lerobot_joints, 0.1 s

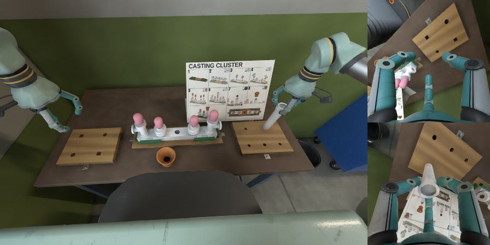R joints 84 65 -81 91 -131 115 78, 490 -443 176, 0 0 -100, 0 100 0, 39, tips 0 -28 146, 24 13 146, -23 14 146. L joints 97 70 -82 117 -127 127 86, 400 370 254, 0 0 -100, 11 99 0, 63, tips 0 40 146, 34 -19 146, -34 -20 146. Torso joints 435. Base. Head -3 53. Camera 100 -4 612, 60 -3 -80, -5 -100 0
{"right_j1.pos": 84.1, "right_j2.pos": 65.1, "right_j3.pos": -80.7, "right_j4.pos": 90.8, "right_j5.pos": -130.5, "right_j6.pos": 114.6, "right_j7.pos": 77.8, "right_grip.pos": 28, "right_thumb_x.pos": 0.0, "right_thumb_y.pos": -28.3, "right_thumb_z.pos": 146.3, "right_index_x.pos": 23.9, "right_index_y.pos": 13.4, "right_index_z.pos": 146.1, "right_middle_x.pos": -23.3, "right_middle_y.pos": 13.7, "right_middle_z.pos": 146.0, "left_j1.pos": 96.6, "left_j2.pos": 70.2, "left_j3.pos": -82.0, "left_j4.pos": 116.7, "left_j5.pos": -126.6, "left_j6.pos": 127.0, "left_j7.pos": 86.0, "left_grip.pos": 44, "left_thumb_x.pos": 0.0, "left_thumb_y.pos": 39.5, "left_thumb_z.pos": 146.3, "left_index_x.pos": 34.0, "left_index_y.pos": -19.4, "left_index_z.pos": 146.1, "left_middle_x.pos": -34.3, "left_middle_y.pos": -19.6, "left_middle_z.pos": 146.2, "t1.pos": 435.2, "forward.pos": 0.0, "left.pos": 0.0, "turn_left.pos": 0.0, "pan.pos": -2.6, "tilt.pos": 52.9}

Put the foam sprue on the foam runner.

{"right_j1.pos": 87.7, "right_j2.pos": 64.9, "right_j3.pos": -81.1, "right_j4.pos": 92.6, "right_j5.pos": -131.1, "right_j6.pos": 118.8, "right_j7.pos": 77.5, "right_grip.pos": 17, "right_thumb_x.pos": 0.0, "right_thumb_y.pos": -24.6, "right_thumb_z.pos": 145.3, "right_index_x.pos": 18.8, "right_index_y.pos": 10.3, "right_index_z.pos": 144.5, "right_middle_x.pos": -18.6, "right_middle_y.pos": 11.2, "right_middle_z.pos": 144.5, "left_j1.pos": 96.6, "left_j2.pos": 70.2, "left_j3.pos": -82.0, "left_j4.pos": 116.7, "left_j5.pos": -126.6, "left_j6.pos": 127.0, "left_j7.pos": 86.0, "left_grip.pos": 44, "left_thumb_x.pos": 0.0, "left_thumb_y.pos": 39.6, "left_thumb_z.pos": 146.3, "left_index_x.pos": 34.0, "left_index_y.pos": -19.2, "left_index_z.pos": 146.0, "left_middle_x.pos": -33.7, "left_middle_y.pos": -19.1, "left_middle_z.pos": 146.1, "t1.pos": 435.2, "forward.pos": 0.0, "left.pos": 0.0, "turn_left.pos": 0.0, "pan.pos": -2.6, "tilt.pos": 52.9}
